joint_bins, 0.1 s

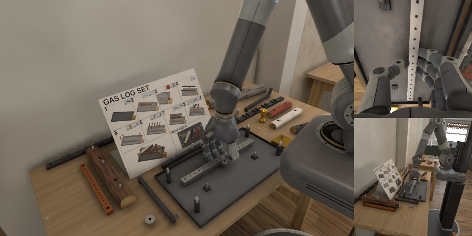R joints -16 23 1 142 -10 15 26, 387 94 38, 4 0 -100, 99 -13 4, 15, tips 0 -20 175, 30 19 177, 0 18 178, -30 17 177. Torso joints 756. Base. Camera -7 654 644, 62 -57 -54, -70 -71 -6

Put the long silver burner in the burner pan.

128 128 128 128 128 128 128 9 128 108 136 128 140 132 128 142 133 128 140 133 128 128 128 128
